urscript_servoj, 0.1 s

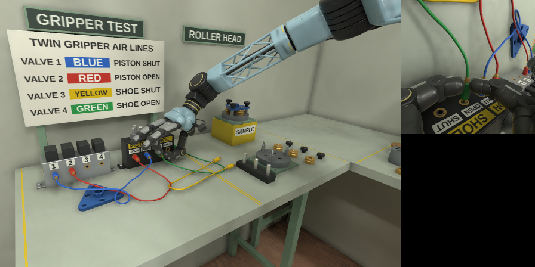R joints 58 91 53 61 -20 54 -99, 814 -285 41, 24 62 -75, 29 69 67, 6, tips 0 -17 158, 30 95 176, 0 12 161, -30 94 176. Torso joints 741. Camera 418 326 369, 37 -87 -33, -91 -41 5
servoj([1.0117, 1.5893, 0.9194, 1.0723, -0.3484, 0.9424, -1.7352])
rq_move(246)
set_thumb([0.000, -0.017, 0.158])
set_index([0.030, 0.095, 0.176])
set_middle([0.000, 0.012, 0.161])
set_ring([-0.030, 0.094, 0.176])
set_torso([0.741])

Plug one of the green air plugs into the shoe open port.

servoj([1.0756, 1.5748, 0.9336, 1.2064, -0.3800, 0.7495, -1.7198])
rq_move(255)
set_thumb([0.000, -0.007, 0.152])
set_index([0.030, 0.094, 0.176])
set_middle([0.000, -0.005, 0.150])
set_torso([0.743])
